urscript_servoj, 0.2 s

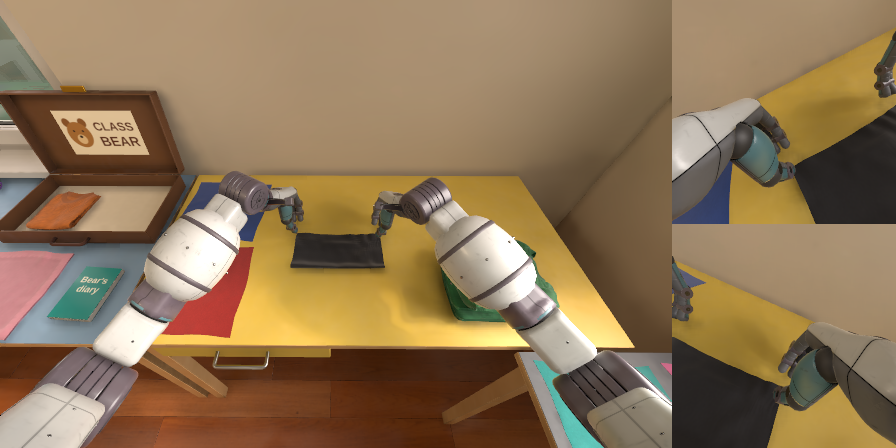R joints 53 30 -35 99 28 -68 40, 772 -129 781, -1 22 -98, 100 1 -1, 26, tips 21 34 154, 30 81 154, 6 82 155. L joints 53 27 -30 95 33 -68 27, 788 126 782, -4 -22 -98, -99 14 1, 26, tips 22 -35 153, 30 -82 155, 6 -81 155. Torso joints 465. Base. Head 0 48. Camera 203 0 1423, 67 0 -74, 0 -100 0
servoj([0.9252, 0.5258, -0.6103, 1.7244, 0.4939, -1.1922, 0.7060]) # right
rq_move(198) # right
set_thumb([0.021, 0.034, 0.154]) # right
set_index([0.030, 0.081, 0.154]) # right
set_middle([0.006, 0.082, 0.155]) # right
servoj([0.9291, 0.4666, -0.5308, 1.6504, 0.5806, -1.1844, 0.4699]) # left
rq_move(198) # left
set_thumb([0.022, -0.035, 0.153]) # left
set_index([0.030, -0.082, 0.155]) # left
set_middle([0.006, -0.081, 0.155]) # left
set_torso([0.465])
set_base([0.000, 0.000, 0.0000])
set_head([0.0015, 0.8374])

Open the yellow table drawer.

servoj([0.9646, 0.5369, -0.6359, 1.7218, 0.5028, -1.2083, 0.6418]) # right
set_index([0.030, 0.082, 0.155]) # right
servoj([0.9615, 0.4755, -0.5513, 1.6495, 0.5756, -1.1961, 0.4253]) # left
set_index([0.029, -0.082, 0.155]) # left
set_base([0.000, 0.000, 0.0001])
set_head([0.0038, 0.8374])
